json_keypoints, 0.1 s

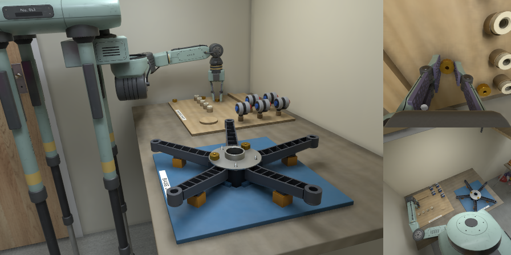R 676 322 35, 1 0 -100, -93 38 -1, 25. Base. Camera 181 -1066 419, 23 91 -35, 96 -26 -6
{"arm": {"points": [675.5, 322.8, 155.4, 696.8, 313.9, 35.6, 655.5, 330.7, 35.3]}, "base": [0.0, 0.0, 0.000]}

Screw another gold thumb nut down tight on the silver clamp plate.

{"arm": {"points": [675.5, 322.8, 160.4, 685.4, 318.5, 40.5, 666.9, 326.0, 40.4]}}
